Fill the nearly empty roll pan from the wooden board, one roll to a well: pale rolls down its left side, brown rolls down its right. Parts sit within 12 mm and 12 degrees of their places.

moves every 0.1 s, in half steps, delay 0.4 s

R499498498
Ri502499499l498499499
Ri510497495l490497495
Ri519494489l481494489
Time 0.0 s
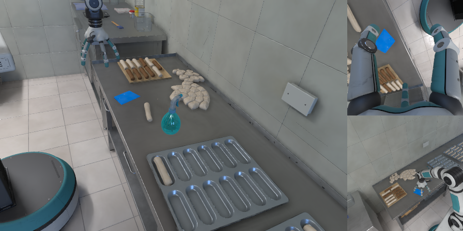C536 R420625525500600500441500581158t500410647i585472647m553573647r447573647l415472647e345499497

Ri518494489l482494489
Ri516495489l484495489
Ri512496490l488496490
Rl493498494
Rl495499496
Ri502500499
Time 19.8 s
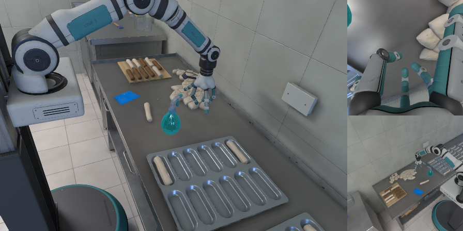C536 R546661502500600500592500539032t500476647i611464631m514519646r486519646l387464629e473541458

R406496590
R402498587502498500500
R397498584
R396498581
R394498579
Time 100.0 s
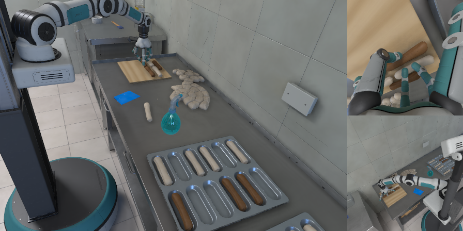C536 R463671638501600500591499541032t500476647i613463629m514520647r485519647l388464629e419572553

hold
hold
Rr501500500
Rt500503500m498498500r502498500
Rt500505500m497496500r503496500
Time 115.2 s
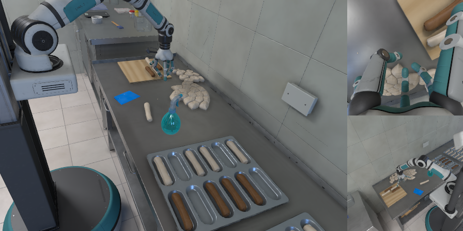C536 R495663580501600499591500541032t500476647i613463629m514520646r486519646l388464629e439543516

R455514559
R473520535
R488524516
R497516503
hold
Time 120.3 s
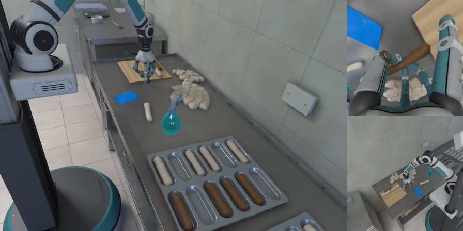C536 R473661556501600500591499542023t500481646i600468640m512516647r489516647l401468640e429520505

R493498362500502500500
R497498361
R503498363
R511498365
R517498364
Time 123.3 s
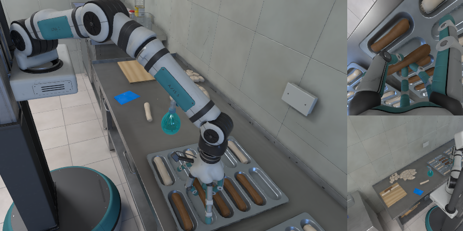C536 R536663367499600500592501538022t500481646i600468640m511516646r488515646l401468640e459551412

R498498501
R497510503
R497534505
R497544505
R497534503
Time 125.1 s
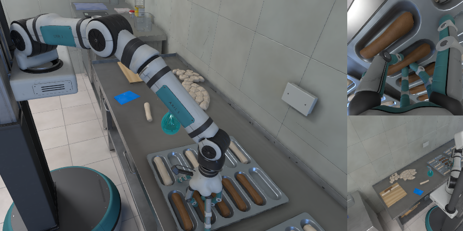C536 R537675367500600500593500538022t500481646i600468640m512515646r488516646l401468640e461559411

Rm500501500r500501500
Rt500499500m501501500r499501500
Rt500499500i501500499l499500499
Rt500498500i505498496m502502500r499502500l495498496
Ri509497493l491497493
R498498501i510497492l490497492
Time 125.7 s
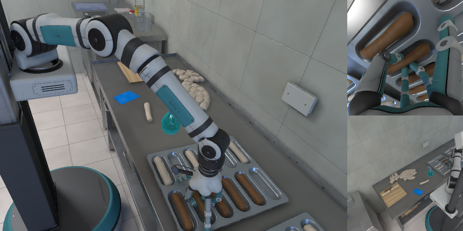C536 R537675367501600500593500538023t500480647i600468640m512516646r488516646l401468640e461559411

Ri508497493m500501500l492497493
Ri505498496l494498495
hold
hold
R498478501t500498500m501502500r499502500
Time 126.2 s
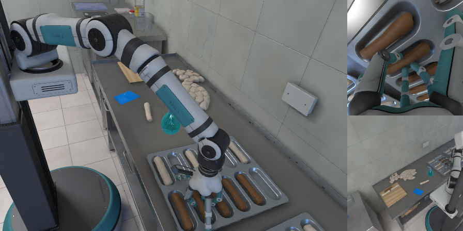C536 R537675367501600500593500538028t500478647i608465633m513518646r487518646l392465633e461559411

R495458505
R482446522
R462450546i501500499
R444458571
R429468590
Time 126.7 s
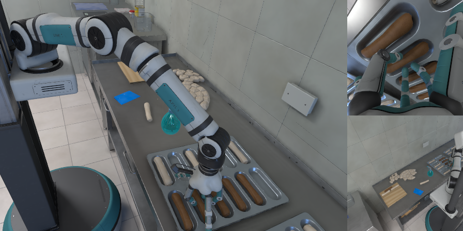C536 R537671367501600499593500538030t500477647i612463630m514519646r487519646l387463629e461556412

R420478600i502500498
R415486605
R412494608
R413498610i503499497
R415498611
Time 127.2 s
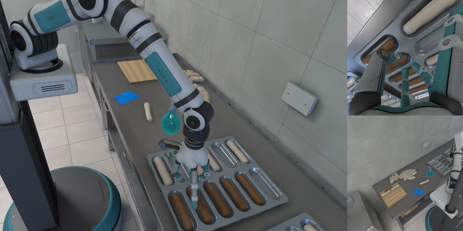C536 R522662386501600499592499538032t500476646i611464631m514519646r486520646l387463629e453531421

R419498612501498502500
R424500615
R430500619i502499498
R432500619
R435500620
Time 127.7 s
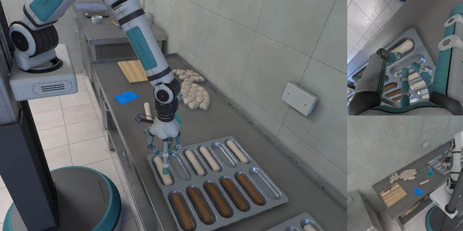C536 R502661412501600499592499538032t500476646i612464631m514519646r486520646l387463629e446517432

R439500623i500500499
R443498624
R448498627
R456500629502498500500i503499497
R468500632i504499496
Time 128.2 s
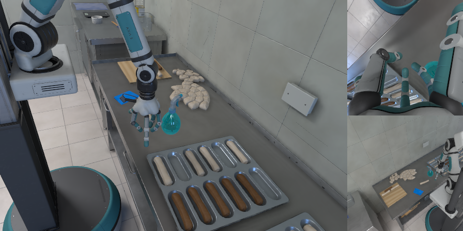C536 R482661448500600499592500539032t500476646i613463629m514519646r486520646l387463629e438507451

R475500634i504499496
R485500636i504499496
R493500636
R503500637
R507500638
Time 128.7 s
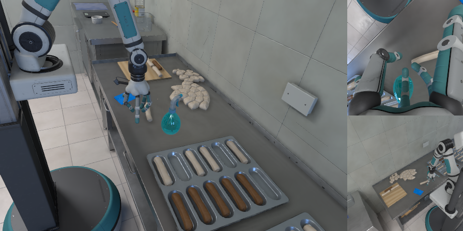C536 R472661479501600498592500539032t500476646i610464632m514519646r486520646l387463629e433505466

R516498638
R520498637
R524498636502498500500
R525500634
R525500632
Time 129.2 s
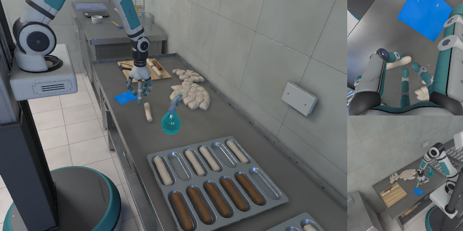C536 R472662519500600498592500539032t500476646i611464631m514519646r486520646l387463629e431511489

R525498632
R525498632
R525500632
R525502632
R524502629
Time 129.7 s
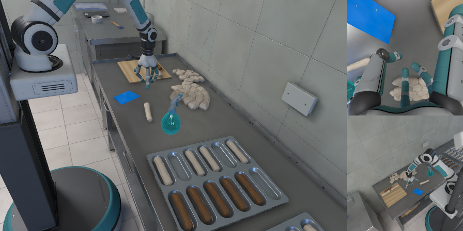C536 R478662551500600498592501540032t500476646i611464631m514519646r486520646l387463629e432520502

R521502616502498499500
R520502604
R518506587
R514510576
R511516554
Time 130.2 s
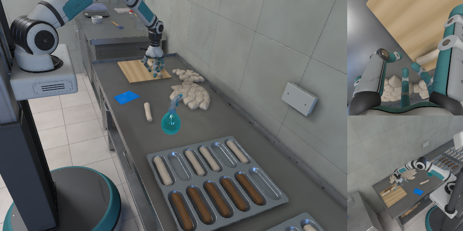C536 R484663587500600498592501540032t500476646i611464631m514519646r486520646l387463629e434540518

R505524528
R502520509
hold
R500498498
hold
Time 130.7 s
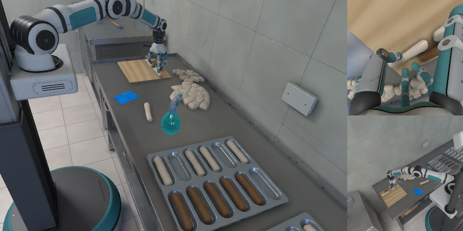C536 R488668607500600498591500541032t500476646i611464631m514520646r486520646l387463629e436568528

hold
R499504496
R499514494
R501522494
R500522498
R499516498
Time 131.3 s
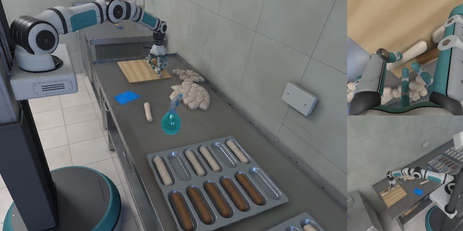C536 R489669608500600499591500541032t500476646i611464631m514520646r486520646l387463629e436570528

hold
hold
hold
hold
R499498496
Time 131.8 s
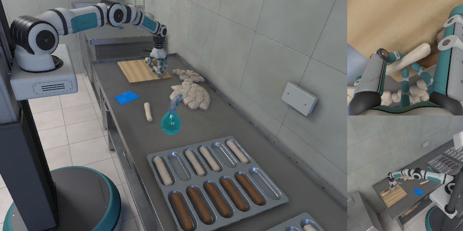C536 R489674608501600499591500541032t500476646i611464631m514520646r486520646l387463629e436574529

R499498494
R499496494
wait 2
Ri502499498r499500500
Rt500504500m498497500r501497500
Rt500505500r502496500
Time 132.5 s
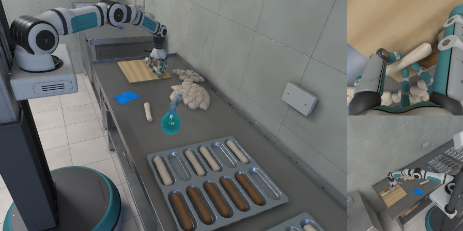C536 R489674607501600499591500541032t500476646i611464631m514520646r486520646l387463629e436573528

Rt500505500m497496500
Rm497496500r503497500
Rt500502499i500500499m499498499r501499499
Rt500504497i498501502m498498498r502498498l503501503
Ri496501503l505502505
Rt500506498i497501503m498496498r502497499l506502505
Rt500505499i497501502
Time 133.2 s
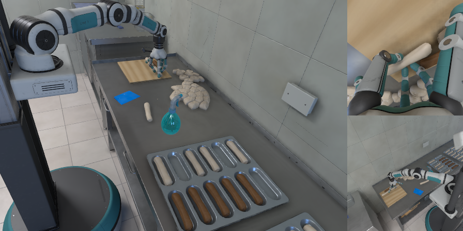C536 R489674607501600499591500541025t500480647i612464630m512517647r488517647l387463629e436573528

Rl503501502
Rr501497499l504502503
R499486496i502499499l505502504
R499468496l506502504
R507452481
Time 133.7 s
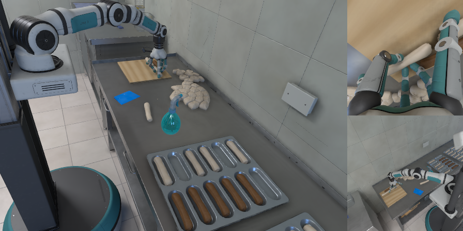C536 R489674607501600499591500541023t500481647i604466637m512517646r488516646l394465635e436573528

R518448459
R535454432500502500500i499500501
R550466407
R558478389
R560484381i501500499r501497499
